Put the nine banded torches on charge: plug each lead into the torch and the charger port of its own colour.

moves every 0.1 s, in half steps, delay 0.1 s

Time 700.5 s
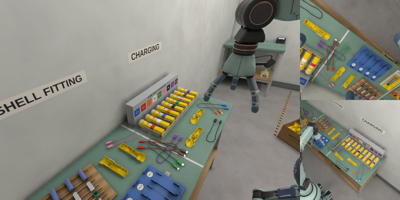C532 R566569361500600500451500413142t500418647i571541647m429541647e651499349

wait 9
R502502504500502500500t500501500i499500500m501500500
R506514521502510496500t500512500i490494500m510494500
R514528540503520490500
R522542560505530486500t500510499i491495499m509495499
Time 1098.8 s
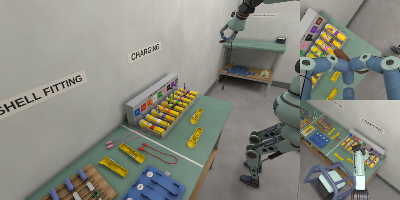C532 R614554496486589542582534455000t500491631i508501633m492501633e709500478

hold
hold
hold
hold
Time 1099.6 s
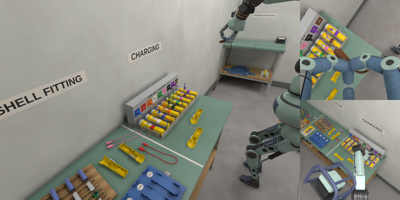C532 R614554496486589543582534455000t500491631i508501633m492501633e709500478

hold
hold
hold
hold
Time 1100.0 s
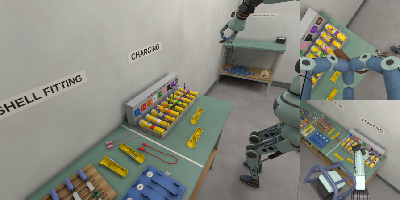C532 R614554496486589543582534455000t500491631i508501633m492501633e709500478

hold
hold
hold
hold
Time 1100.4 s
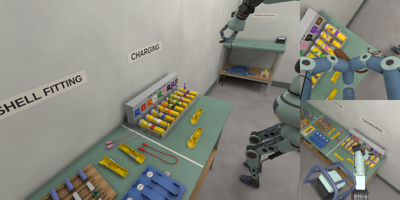C532 R614554496486589543582534455000t500491631i508501633m492501633e709500478

hold
hold
hold
hold
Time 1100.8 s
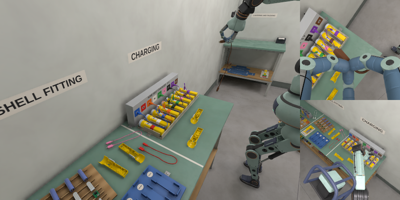C532 R614554496486589543582534455000t500491631i508501633m492501633e709500478

hold
hold
hold
hold
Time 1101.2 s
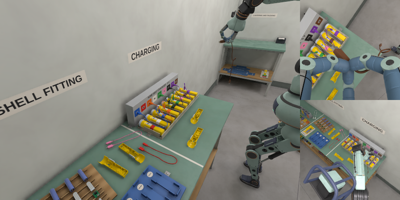C532 R614554496486589543582534455000t500491631i508501633m492501633e709500478

hold
hold
hold
hold
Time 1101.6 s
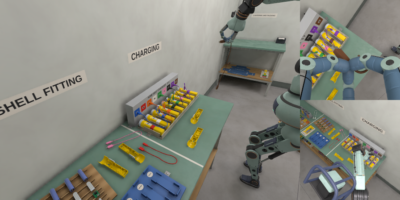C532 R614554496486589543582534455000t500491631i508501633m492501633e709500478

hold
hold
hold
hold
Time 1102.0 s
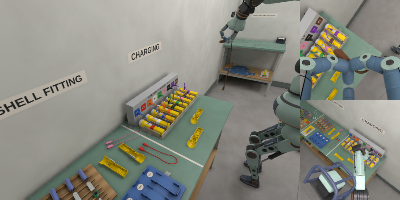C532 R614554496486589543582534455000t500491631i508501633m492501633e709500478

hold
hold
hold
hold
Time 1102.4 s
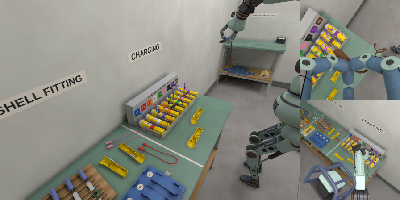C532 R614554496486589543582534455000t500491631i508501633m492501633e709500478

hold
hold
hold
hold
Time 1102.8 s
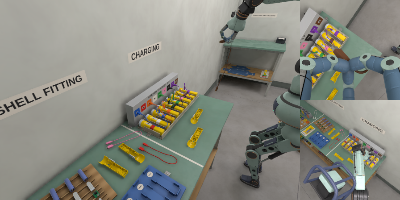C532 R614554496486589543582534455000t500491631i508501633m492501633e709500478

hold
hold
hold
hold
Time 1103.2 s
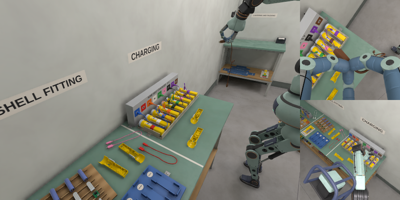C532 R614554496486589543582534455000t500491631i508501633m492501633e709500478

hold
hold
hold
hold
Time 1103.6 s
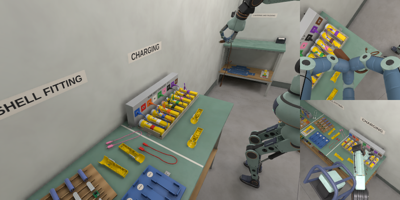C532 R614554496486589543582534455000t500491631i508501633m492501633e709500478

hold
hold
hold
hold
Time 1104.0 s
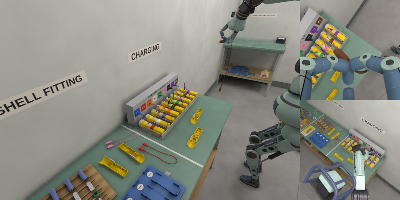C532 R614554496486589543582534455000t500491631i508501633m492501633e709500478

hold
hold
hold
hold
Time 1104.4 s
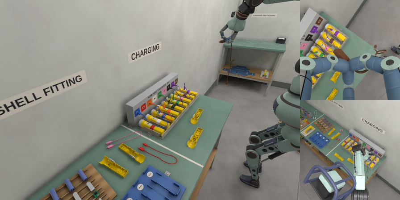C532 R614554496486589543582534455000t500491631i508501633m492501633e709500478

hold
hold
hold
hold
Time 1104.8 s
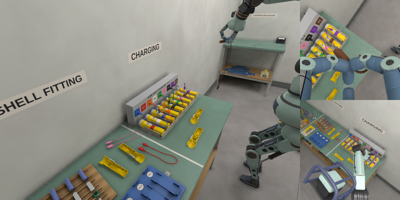C532 R614554496486589543582534455000t500491631i508501633m492501633e709500478

hold
hold
hold
hold
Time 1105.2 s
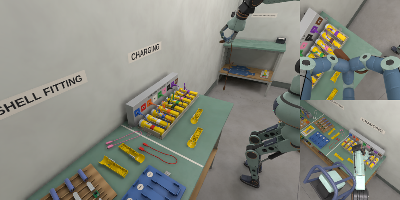C532 R614554496486589543582534455000t500491631i508501633m492501633e709500478

hold
hold
hold
hold
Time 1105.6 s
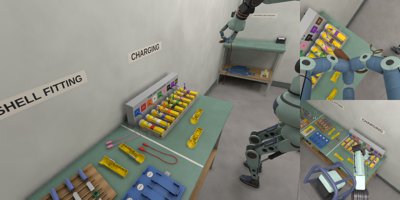C532 R614554496486589543582534455000t500491631i508501633m492501633e709500478

hold
hold
hold
hold
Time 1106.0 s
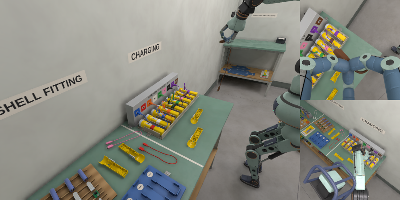C532 R614554496486589543582534455000t500491631i508501633m492501633e709500478

hold
hold
hold
hold
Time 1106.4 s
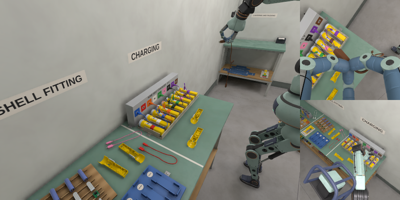C532 R614554496486589543582534455000t500491631i508501633m492501633e709500478

hold
hold
hold
hold
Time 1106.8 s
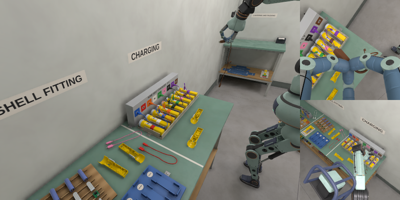C532 R614554496486589543582534455000t500491631i508501633m492501633e709500478

hold
hold
hold
hold
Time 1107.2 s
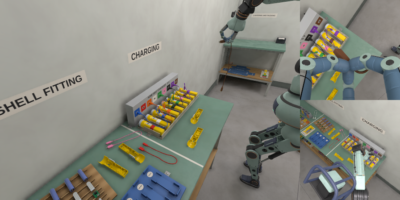C532 R614554496486589543582534455000t500491631i508501633m492501633e709500478

hold
hold
hold
hold
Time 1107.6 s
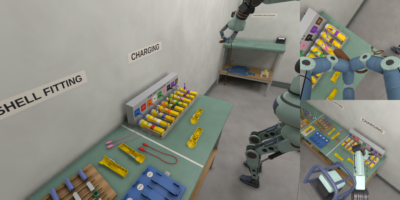C532 R614554496486589543582534455000t500491631i508501633m492501633e709500478

hold
hold
hold
hold
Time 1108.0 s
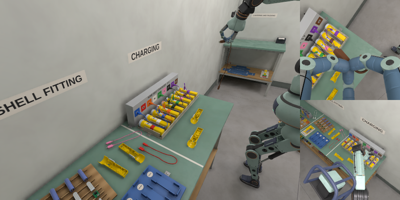C532 R614554496486589543582534455000t500491631i508501633m492501633e709500478

hold
hold
hold
hold
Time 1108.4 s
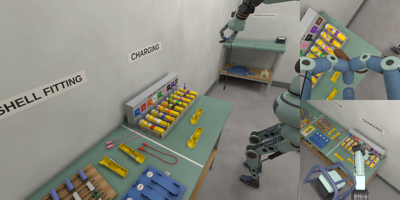C532 R614554496486589543582534455000t500491631i508501633m492501633e709500478

hold
hold
hold
hold
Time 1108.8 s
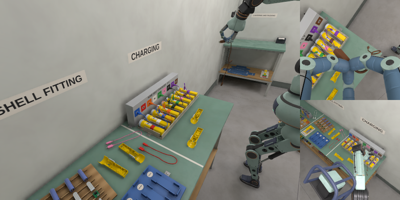C532 R614554496486589543582534455000t500491631i508501633m492501633e709500478

hold
hold
hold
hold
